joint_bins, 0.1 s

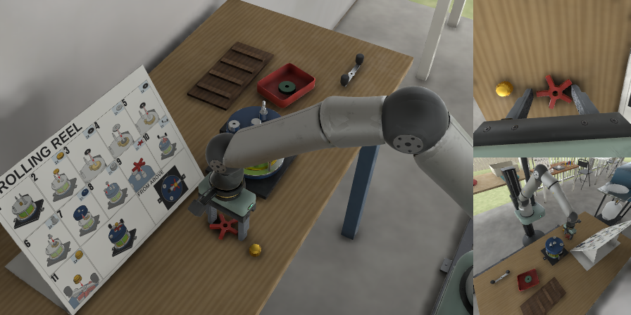R joints -22 39 -12 92 10 51 100, 589 129 13, 0 0 -100, 100 -8 0, 68. Torso joints 433. Camera 195 784 1056, 34 -59 -74, -87 -50 1

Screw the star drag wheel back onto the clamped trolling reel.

128 128 128 128 128 128 128 117 128
